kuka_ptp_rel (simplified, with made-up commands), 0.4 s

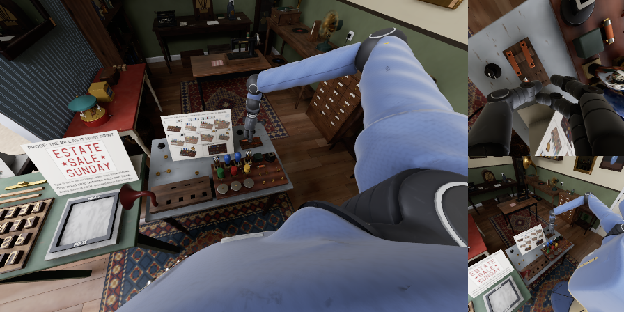R joints 92 48 -118 99 -63 -3 -4, 739 -361 126, 0 0 -100, -80 60 0, 1, tips 0 -19 177, 15 17 178, -15 -8 162. Torso joints 857. Base. Head -20 54. Camera 126 -32 887, 54 -20 -82, -34 -94 0

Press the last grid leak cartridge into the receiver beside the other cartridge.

PTP_REL {A1 -3.46, A2 -6.20, A3 -0.27, A4 -11.88, A5 2.64, A6 3.44, A7 -4.51}
GRIP(0.1)
SET_base({forward -0.2, left -0.1, turn_left -0.05})
